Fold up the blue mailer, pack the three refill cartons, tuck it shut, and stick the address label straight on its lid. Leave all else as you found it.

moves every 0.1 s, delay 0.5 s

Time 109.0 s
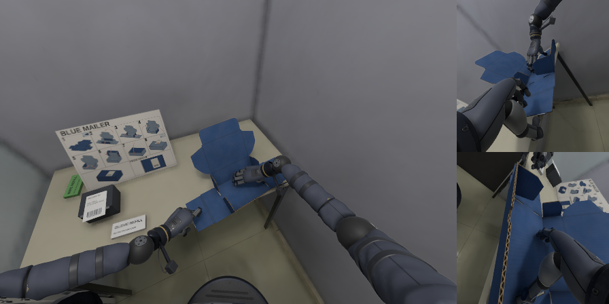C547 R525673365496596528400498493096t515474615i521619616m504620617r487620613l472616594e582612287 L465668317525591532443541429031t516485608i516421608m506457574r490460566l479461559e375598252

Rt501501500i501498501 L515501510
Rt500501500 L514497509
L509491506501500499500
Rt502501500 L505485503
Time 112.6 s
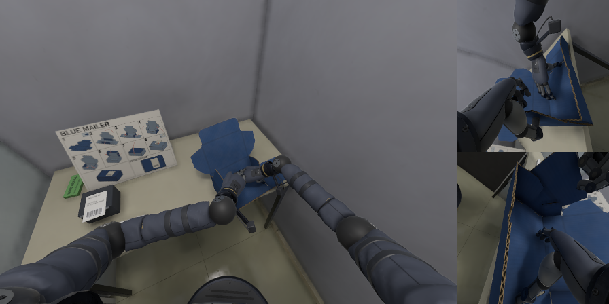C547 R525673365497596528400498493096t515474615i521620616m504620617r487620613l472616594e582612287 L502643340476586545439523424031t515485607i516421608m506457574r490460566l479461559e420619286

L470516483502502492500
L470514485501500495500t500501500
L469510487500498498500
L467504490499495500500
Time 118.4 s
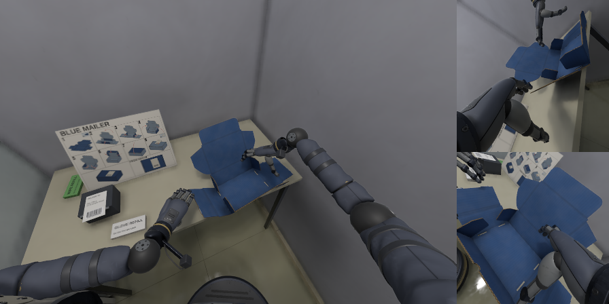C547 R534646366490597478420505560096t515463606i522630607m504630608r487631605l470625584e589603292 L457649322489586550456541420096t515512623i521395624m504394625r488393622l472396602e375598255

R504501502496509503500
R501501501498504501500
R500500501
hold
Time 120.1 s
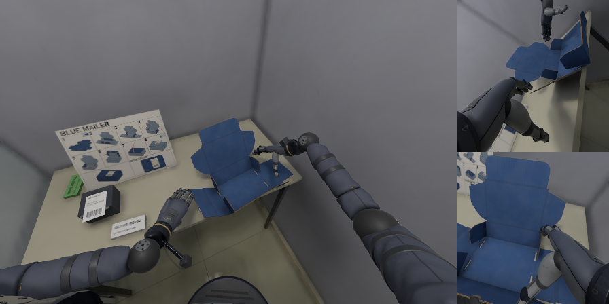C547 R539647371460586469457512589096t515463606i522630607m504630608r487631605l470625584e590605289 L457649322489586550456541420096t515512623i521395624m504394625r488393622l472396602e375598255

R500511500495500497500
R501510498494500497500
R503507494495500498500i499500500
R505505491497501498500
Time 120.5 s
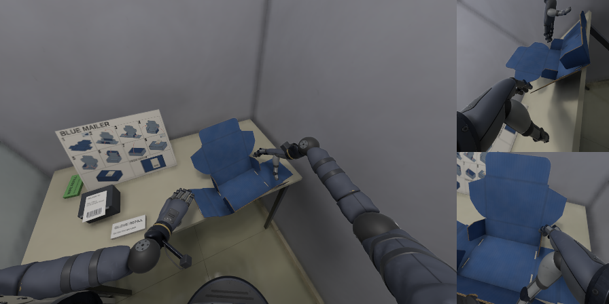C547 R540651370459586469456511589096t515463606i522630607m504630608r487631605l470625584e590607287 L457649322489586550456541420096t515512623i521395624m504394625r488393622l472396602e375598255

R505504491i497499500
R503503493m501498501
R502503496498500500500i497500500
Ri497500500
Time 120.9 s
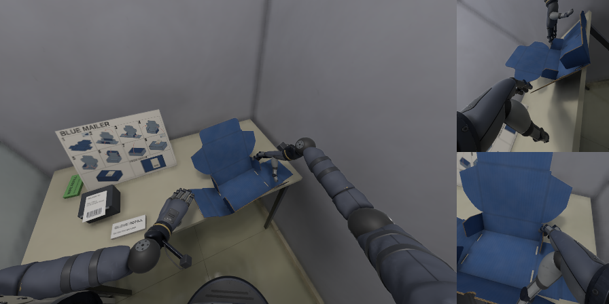C547 R540655370462585463457520588096t515463606i523630607m503631608r487631605l470625584e588606290 L457649322489586550456541420096t515512623i521395624m504394625r488393622l472396602e375598255

Ri496501499m502497502
hold
Rm502496503
Ri496501499
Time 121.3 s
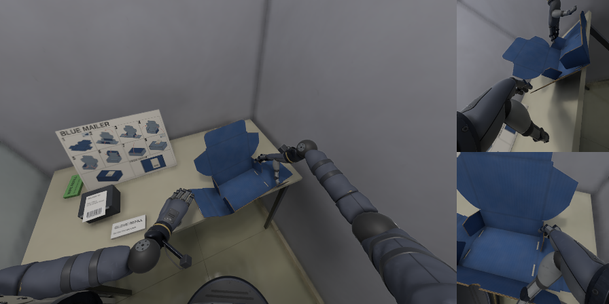C547 R542656367463585462458521588096t515463606i523629607m503632607r487631605l470625584e590607287 L457649322489586550456541420096t515512623i521395624m504394625r488393622l472396602e375598255

Rm503496503
hold
Ri496502498m504495502
Ri495502498
hold
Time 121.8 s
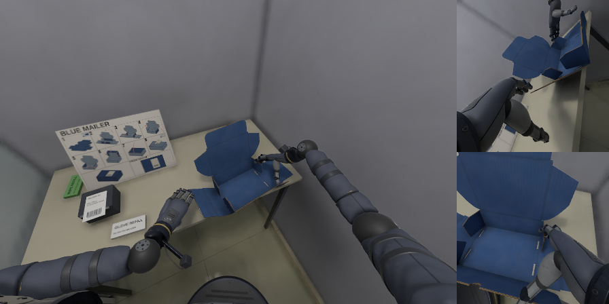C547 R542656367463585462458521588096t515463606i522629608m503632608r487631605l470624584e590607287 L457649322489586550456541420096t515512623i521395624m504394625r488393622l472396602e375598255

Rm504495503
hold
Rm505494504
Ri495503498
hold
R500502499i495503497m505493503
R501503497
R502504495499500500500i494503497m506493504
R503505493500501500500m506492504
R504507491501501501500
R504511491505500503500i494503497
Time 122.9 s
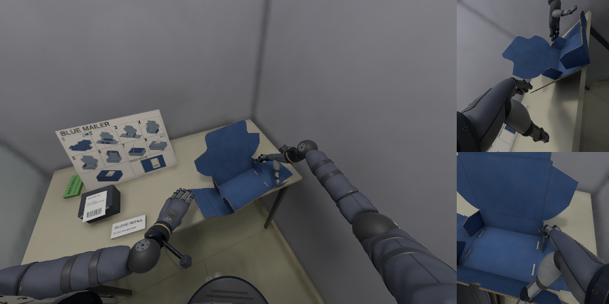C547 R542656367463585462458521588096t515463606i522629608m503632608r487631605l470624584e590607287 L457649322489586550456541420096t515512623i521395624m504394625r488393622l472396602e375598255

R503513493510500505500m506490504
R501512496510500505500i494504496m506490505
R501509497507500504500m506490505
R500505498504500502500m506490505
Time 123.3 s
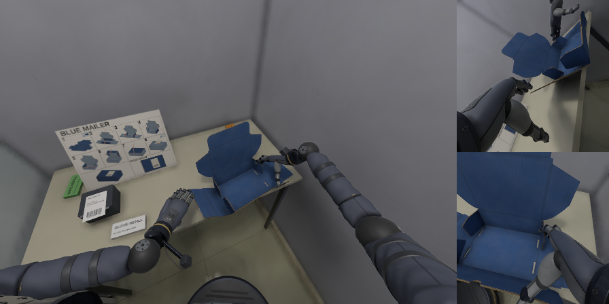C547 R543657365462585464459520589096t515463606i522629608m503633607r487631605l470624584e592608285 L457649322489586550456541420096t515512623i521395624m504394625r488393622l472396602e375598255

R500503499
hold
Ri494505496m507490504
hold
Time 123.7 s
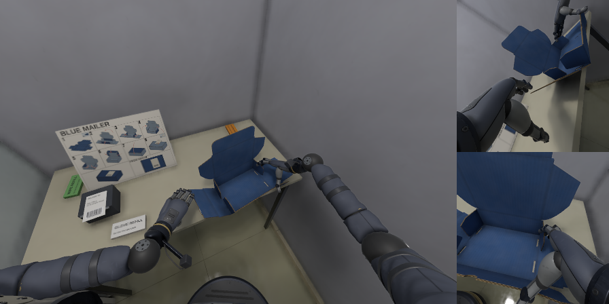C547 R544661363456587476459504591096t515463606i522629607m503632607r487631605l470624584e594613277 L457649322489586550456541420096t515512623i521395624m504394625r488393622l472396602e375598255

Ri496499501m504490506r500495504l501496505
R500501501499500500500i499489509m501486511r500488510l502489511
R499499502498500500500i499488510r500488510l502489511
R499499503497500500500i499488509m501486510r500488509l501489509
R500499503496500499500t500501500m501491505r500494504l500497503
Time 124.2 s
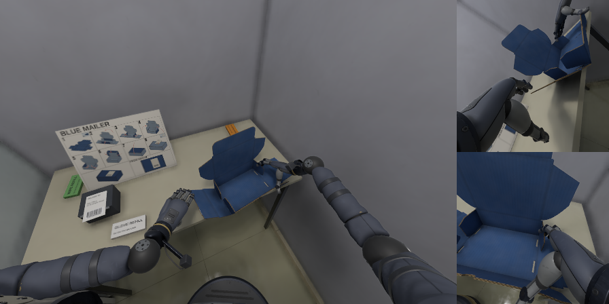C547 R544662363456587479459501591096t516463606i522629608m503631608r487631605l470624584e594614275 L457649322489586550456541420096t515512623i521395624m504394625r488393622l472396602e375598255

R500499503496500498500t500514509i498492502m501494501r500496502l500498502
R500499503496500498500t500527515i497485504m501490501r500497501l500499501
R500498503496500499500t501540517i497478505m501486503r500497502l500497502
R500498504497500499500t501534511i498483505r500497502l500497502
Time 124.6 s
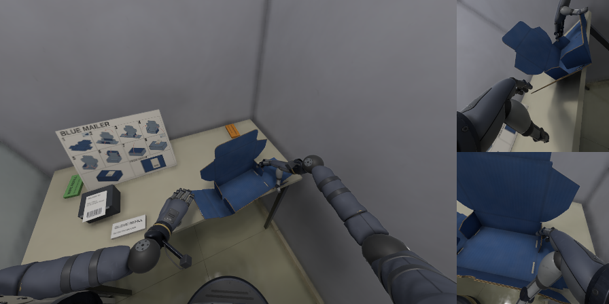C547 R544661364456587478459502591096t515463606i523620616m503623616r487620614l472614595e594613276 L457649322489586550456541420096t515512623i521395624m504394625r488393622l472396602e375598255

R499499504t501532506i498483505m501483506r500494504l500495504
R499499505t500522501i499491504m501490504r500499501l500495504
R499498504t499507499m500491504r500488502l500491506
Rt499474497i501518497m500508501r500499500l500499500 L500500500
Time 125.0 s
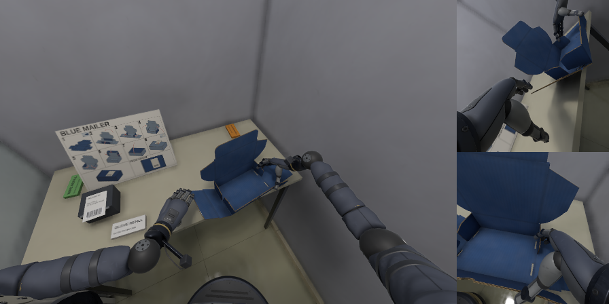C547 R544660365457587474459507591096t516479617i523607621m503616618r487614617l472611598e593612279 L457649322489586550456541420096t515512623i521395624m504394625r488393622l472396602e375598255

Rt499467495i501522494m500512498r500503499l500504497
hold
Rl500505497
Rl500502499
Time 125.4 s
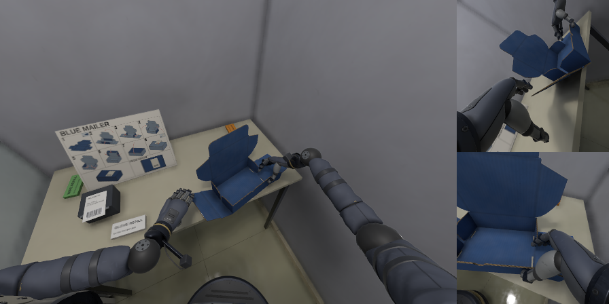C547 R543659367458586472459509591063t516516626i520588627m504599624r487610620l472605602e592611281 L457649322489586550456541420096t515512623i521395624m504394625r488393622l472396602e375598255

Ri500505497
R500500500
hold
R500500501
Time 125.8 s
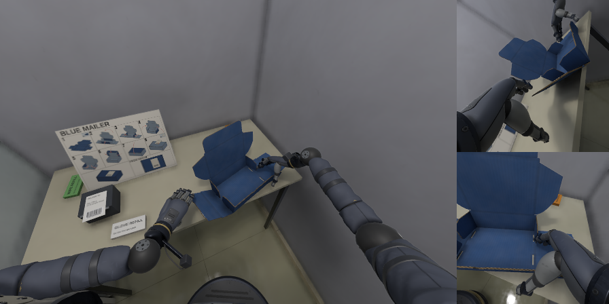C547 R543659367458586472459509591096t515486621i521606624m504610623r487610620l472607600e592610282 L457649322489586550456541420096t515512623i521395624m504394625r488393622l472396602e375598255

hold
hold
hold
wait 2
L500500499
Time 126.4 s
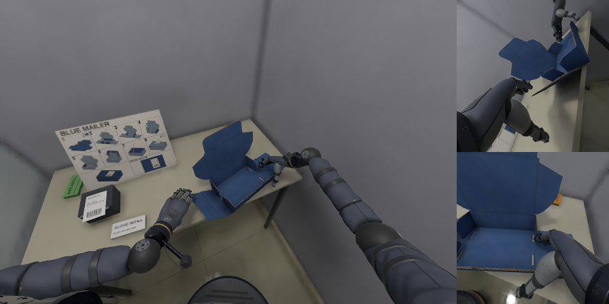C547 R543659367458586472459509591096t515484620i521607624m504610623r487611620l472609599e591610282 L457649322489586550456541420096t515512623i521395624m504394625r488393622l472396602e375598255

hold
hold
hold
hold
hold
Ri500504498
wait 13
R500497499t500496498i500511494m500504498r500504497l500503497
R501493498t500491495i500515490m500513492r500511493l500510492
R503487497t501483489i500522483m500516488r500519485l499513488
R503483497500499500500t500485489i500516486l499510491
R500483499500498500500t499489491m500509492l498508492
R497486502499497500500t499495494
R493491506499495500500l499503496
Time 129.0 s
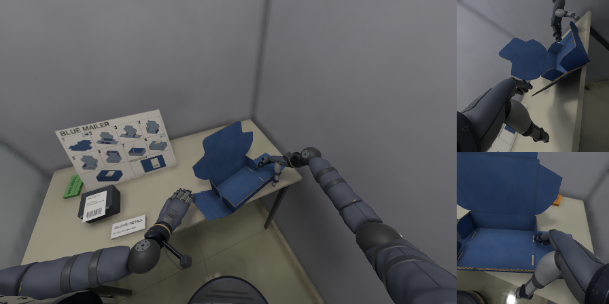C547 R543658367458586473459509591096t515482620i521610622m504612622r487613618l472610598e592610282 L457649321489586550456541420096t515512623i521395624m504394625r488393622l472396602e375598255

R489495510499493500500t500500499
R486498512499492499500
R487499512499492499500
R490500509499494499500
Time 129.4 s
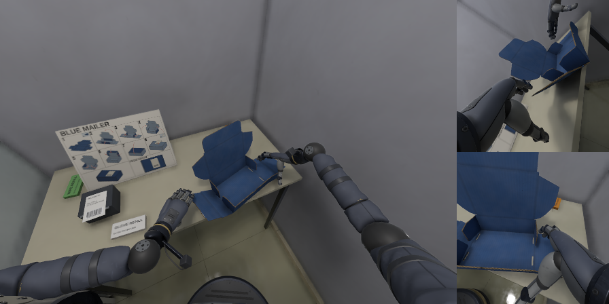C547 R544651366458586472458509590096t515465608i521630607m504628609r487630605l470623586e594609282 L457649321489586550456541420096t515512623i521395624m504394625r488393622l472396602e375598255

R494500505499497500500
R497500502
hold
hold
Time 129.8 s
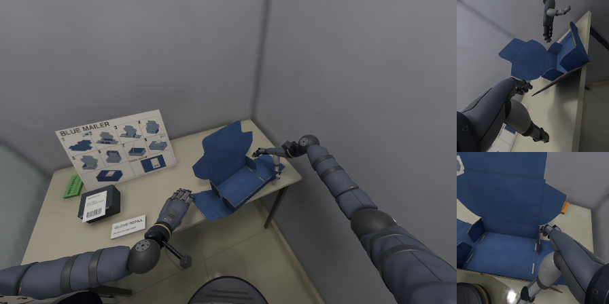C547 R539649371462586466448511585096t515464606i521630607m504630608r487630604l470624585e589606289 L457649321489586550456541420096t515512623i521395624m504394625r488393622l472396602e375598255

hold
hold
hold
hold
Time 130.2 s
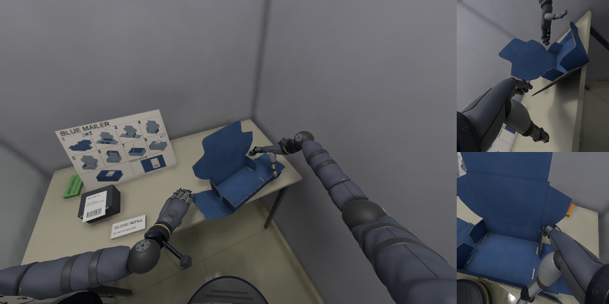C547 R537649373464586463445512582096t515464606i521630607m504630608r487630604l470624585e585603294 L457649321489586550456541420096t515512623i521395624m504394625r488393622l472396602e375598255

hold
R500502501499499499500
R500505501498499498500
R499509502496500497500
R498512502495500497500
R499512501495500496500
R500512499495500496500
R502510498
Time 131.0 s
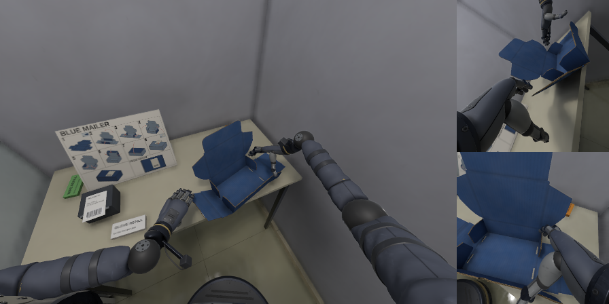C547 R537650373465586463444513582096t515464606i521630607m504630608r487630604l470624585e584603295 L457649321489586550456541420096t515512623i521395624m504394625r488393622l472396602e375598255

R504511495501501501500
R504514494507501505500m502499501
R504515495511500507500
R503513496510500507500i496499501m502498502
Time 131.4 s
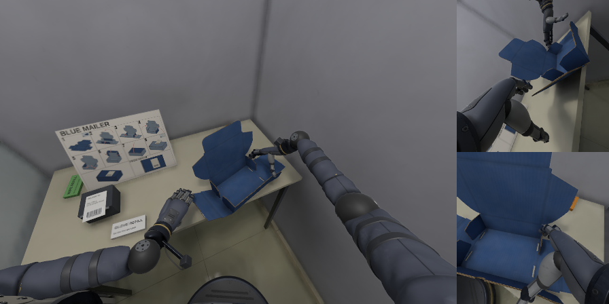C547 R537654373469585457445521581096t515464606i521630607m504630608r487630604l470624585e580601298 L457649321489586550456541420096t515512623i521395624m504394625r488393622l472396602e375598255

R501510498507500505500m502498502
R500506499504500503500i495499501m503498502
Ri495499500
hold
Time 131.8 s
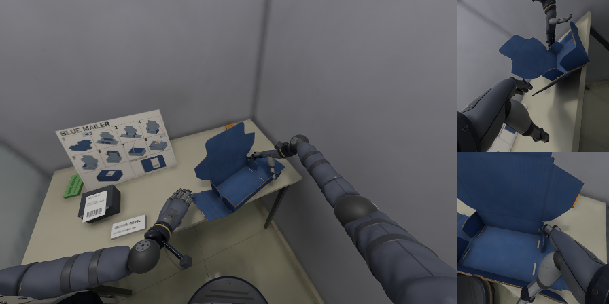C547 R538658372467585460445517582096t515464606i524630607m503631607r487631604l470624585e581603296 L457649321489586550456541420096t515512623i521395624m504394625r488393622l472396602e376598255

Ri495500499
Rt500499500i494500499m504499501
Ri496496503m503495504r500496504l501496505
R499501500498500499500i498489509m502487510r500488510l502495506
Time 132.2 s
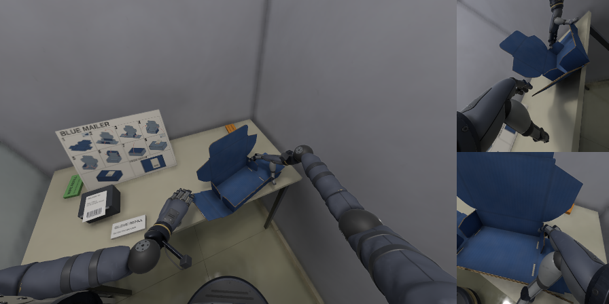C547 R538662372460587471444502583096t515464606i523630607m503630608r487631604l470624585e583609290 L457649321489586550456541420096t515512623i521395624m504394625r488393622l472396602e375598255

R499500501
R499499502497500499500t500507505i498499500m501498500r500496503
R499500502496500498500t500522513i497493502m501495500r500499501l501497503
R499499503496500498500t501533517i497486504m501491501
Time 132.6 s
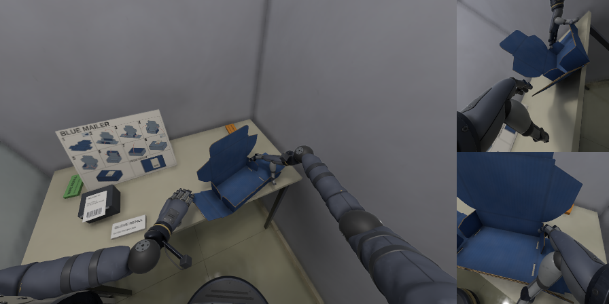C547 R538662372459587471445501583096t515464606i523629607m503630608r487630604l470624585e583609290 L457649321489586550456541420096t515512623i521395624m504394625r488393622l472396602e375598255

R499497504497500498500t501525512i497489505m501492503
R499498503497500498500t500512505i498496502m502496502r500499501l500499501
R499499503m502498502r500498501l500498501
Rt500504501i498499501m502496503r500497502l500497502
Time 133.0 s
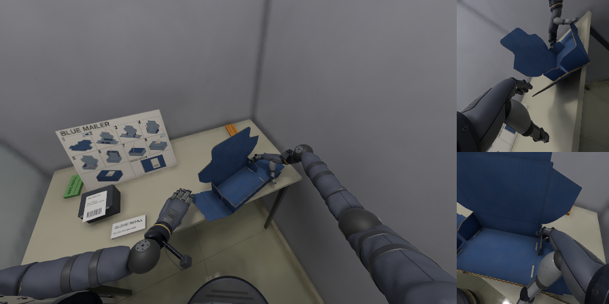C547 R538661373460587471445503583096t515464607i524621615m503623615r487620613l471619590e583608291 L457649321489586550456541420096t515512623i521395624m504394625r488393622l472396602e375598255

Rt500504501i498498502m501495504r500499501l500499501
Rt500507501i498496503m501493504r500497502l500497503
Rt500509502i498494503m501492504r500495503l500496504
R500501499m502492503r500494504l500494504
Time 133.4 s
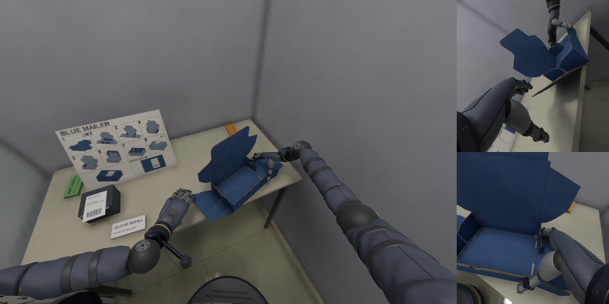C547 R538660374462587467445508583096t516491622i522611618m502619615r487620613l472617593e581606293 L457649321489586550456541420096t515512623i521395624m504394625r488393622l472396602e375598255

Rt500501500i498498501m502493503r500494503l500495503
Rt500496499i499501500m502495503r500496503
Rt500493498i499503500l499500500
Rt500492498r500498501l499501499
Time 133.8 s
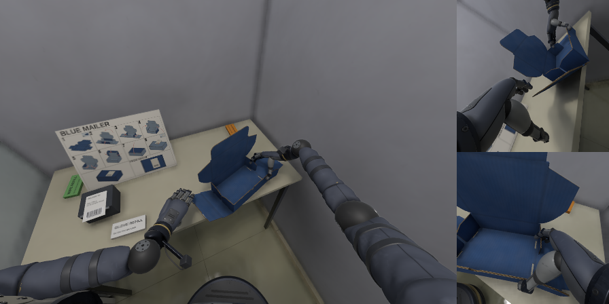C547 R538660374462587467445508583096t515495623i522610620m502618617r487618615l472615595e581605294 L457649321489586550456541420096t515512623i521395624m504394625r488393622l472396602e375598255

Rt500489496i498507497m502501499r500508495l499510492
Rt500491497i498507497
Rt500493497i498507496m502501499
Rt499493497i498508496m502500500l499504497
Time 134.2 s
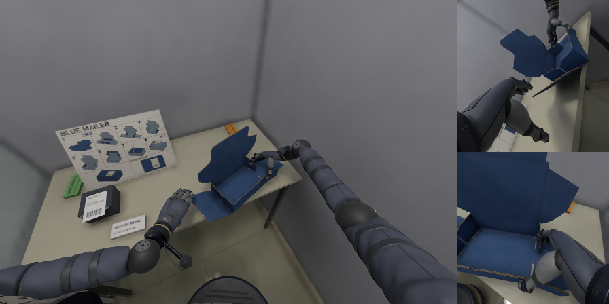C547 R537660374462587467445508583096t515495623i523607621m502616619r488611619l473605601e581605294 L457649321489586550456541420096t515512623i521395624m504394625r488393622l472396602e375598255

Ri498507496l499504497
Ri497507496m503498501
Rt501499499i497506497
Ri496506497m503496502
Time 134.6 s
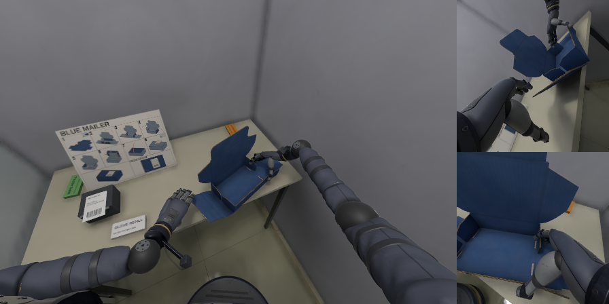C547 R538660374462587467445508583096t515483620i523611620m502618618r488616617l473610598e581605294 L457649321489586550456541420096t515512623i521395624m504394625r488393622l472396602e375598255

Rm504495503
Rm504494503
Rt500499500i495504498m504492503
Rm505492503
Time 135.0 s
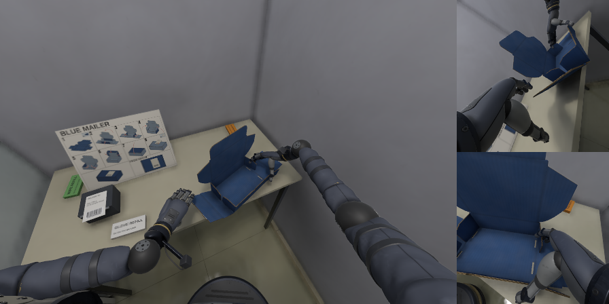C547 R538660374463587467445508583096t514477617i523616618m502621617r487618615l472615595e581605294 L457649321489586550456541420096t515512623i521395624m504394625r488393622l472396602e375598255

Rm505491503
Rm505490503
Ri494503497
Rm506489503
hold
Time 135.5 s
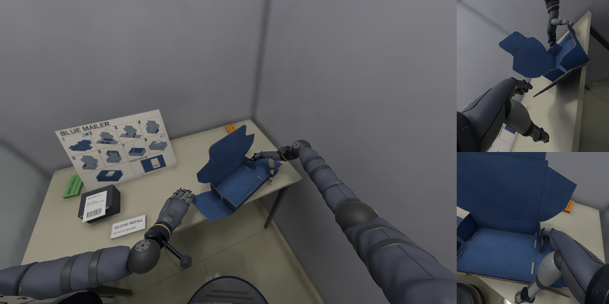C547 R537660374463587467445508583096t515476616i523618617m502622617r487618615l472615594e581605294 L457649321489586550456541420096t515512623i521395624m504394625r488393622l472396602e375598255

Rm506488504
Ri494505497
Rm507487504
Ri493506497
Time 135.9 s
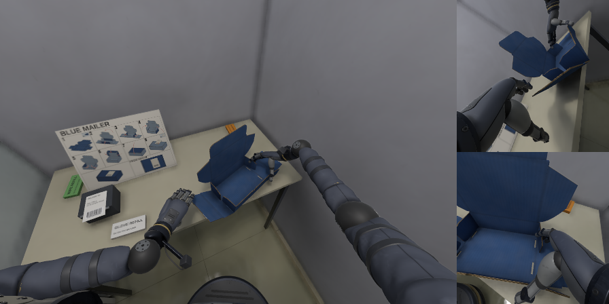C547 R537660374463587467445508583096t515476616i522617618m502621617r487618615l472615594e581605294 L457649321489586550456541420096t515512623i521395624m504394625r488393622l472396602e375598255

Rm507487504
Ri493506496
Ri493506496m507486504
hold
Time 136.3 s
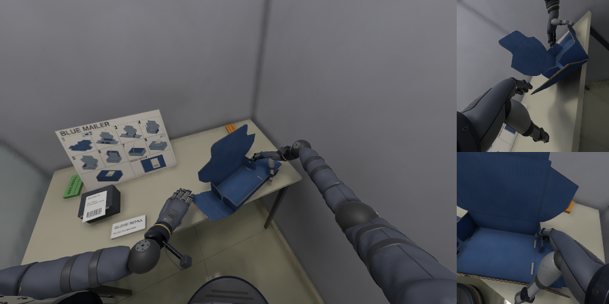C547 R538660374463587467445508583096t515476616i522616618m502620617r487618615l472615594e581605294 L457649321489586550456541420096t515512623i521395624m504394625r488393622l472396602e375598255

Rm508486503
Ri492507495
Rm508485503
hold
Ri492508495
Rm508485503
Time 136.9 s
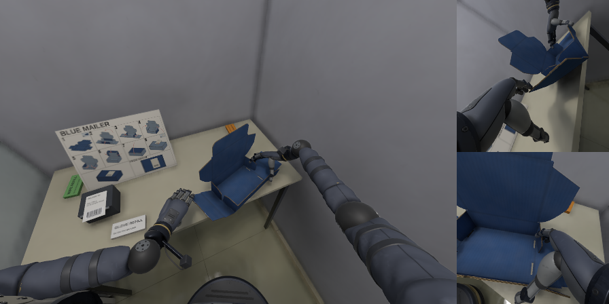C547 R538660374463587467445508583096t515476617i522616618m503620618r487618615l472615594e581605294 L457649321489586550456541420096t515512623i521395624m504394625r488393622l472396602e375598255

Ri491509494m508484503
hold
hold
Ri491509494m509483503
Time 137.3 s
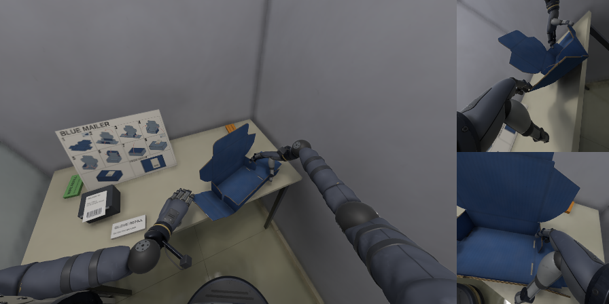C547 R538660374463587467445508583096t515476617i522615618m503619618r487618615l472615594e581605294 L457649321489586550456541420096t515512623i521395624m504394625r488393622l472396602e375598255

hold
hold
Rm509482504
hold
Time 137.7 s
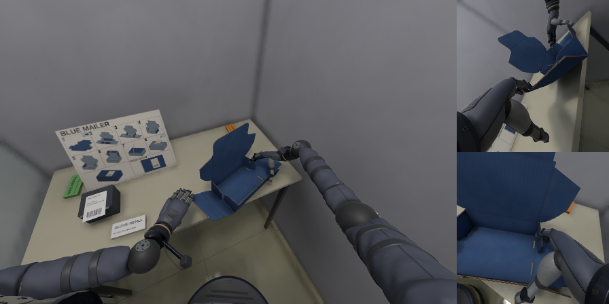C547 R538660374462587468445508583096t515476617i522616618m503619618r487618615l472615594e581605294 L457649321489586550456541420096t515512623i521394624m504394625r488393622l472396602e375598255

hold
Ri490509494
hold
Rm509481504
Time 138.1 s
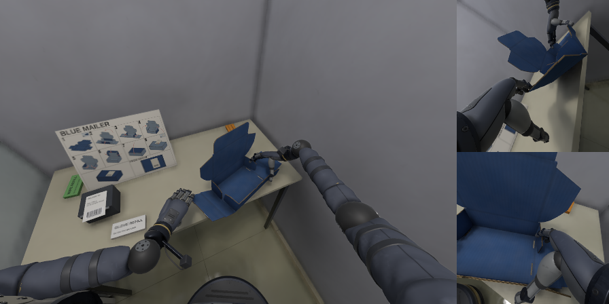C547 R538660374462587468445507583096t515476617i522617618m503619618r487618615l472615594e581605294 L457649321489586550456541420096t515512623i521394624m504394625r488393622l472396602e375598255

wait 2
Rm510480504
hold
Ri490509493
Rm509480503
hold
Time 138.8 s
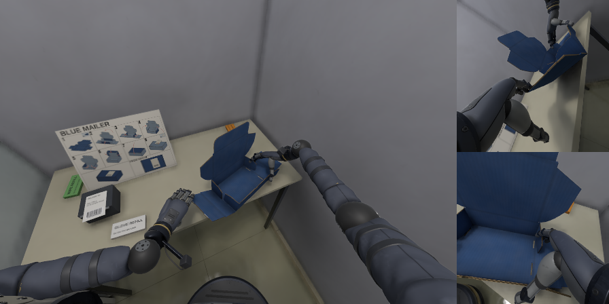C547 R538660374463587468445507583096t515476616i521617618m503619618r487618615l472615594e581605294 L457649321489586550456541420096t515512623i521394624m504394625r488393622l472396602e375598255

Ri489509493
Rm509479503
hold
Ri489510493
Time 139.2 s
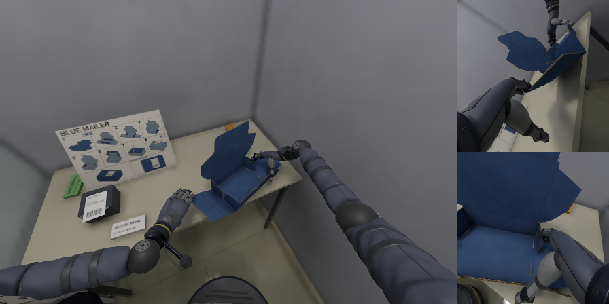C547 R538660374463587468445507583096t515476616i522617617m504619618r487618615l472615594e581605294 L457649321489586550456541420096t515512623i521394624m504394625r488393622l472396602e375598255

hold
Rm510479503
Ri489510493
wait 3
Ri488510493
Rm510478504
